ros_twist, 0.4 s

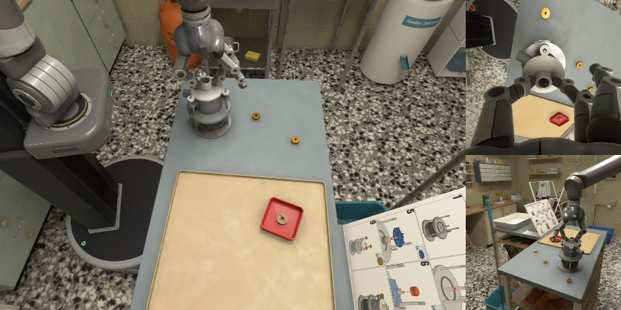R 472 -33 1039, 0 0 -100, 100 9 0, 25, tips 0 -25 175, 30 95 176, 0 24 178, -30 95 177. Camera 476 -603 1563, 6 53 -85, 99 -14 -2

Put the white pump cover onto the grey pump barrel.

twist: {linear: {x: 0.000, y: 0.000, z: -0.013}, angular: {x: 0.00, y: 0.01, z: 0.00}}
gripper: {position: 0.011}
thumb: {thumb_x: 0.000, thumb_y: 0.000, thumb_z: 0.000}
index: {index_x: 0.000, index_y: 0.000, index_z: 0.000}
middle: {middle_x: 0.000, middle_y: 0.000, middle_z: 0.000}
ring: {ring_x: 0.000, ring_y: 0.000, ring_z: 0.000}
